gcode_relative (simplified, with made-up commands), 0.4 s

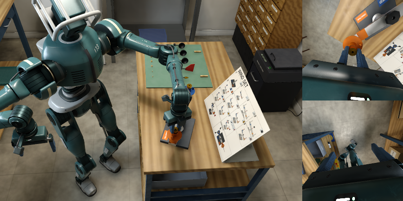R 258 -386 265, 0 -1 -100, -62 -78 1, 110. L 575 90 214, 1 -1 -100, 41 91 0, 24. Base. Camera 931 -548 1182, -42 53 -74, 76 65 4

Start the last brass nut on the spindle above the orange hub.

T2 G91 G1 X0.1 Y0.1 Z0.0 A-0.3 B0.3 C-0.1 S35.1
